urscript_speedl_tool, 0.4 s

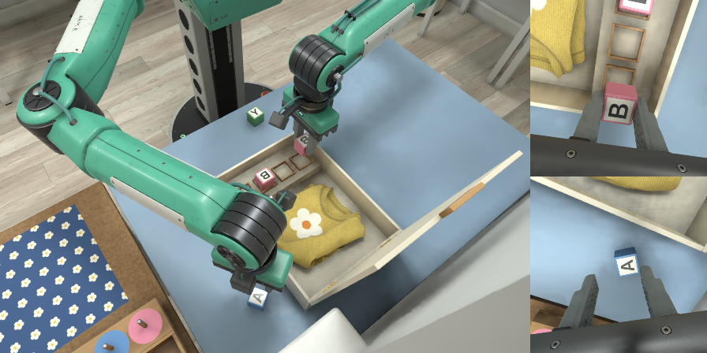R -14 618 181, 1 100 1, 93 0 -37, 46. L 88 617 471, 0 100 -1, -59 1 80, 31. Camera 1474, 1 85 53, 100 -1 0

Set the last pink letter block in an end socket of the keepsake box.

speedl(in_tool([-0.019, 0.012, 0.042, 0.00, -0.01, -0.06]), a=5) # right
rq_move(148) # right
speedl(in_tool([0.005, -0.002, 0.054, 0.00, 0.00, 0.00]), a=5) # left
rq_move(194) # left
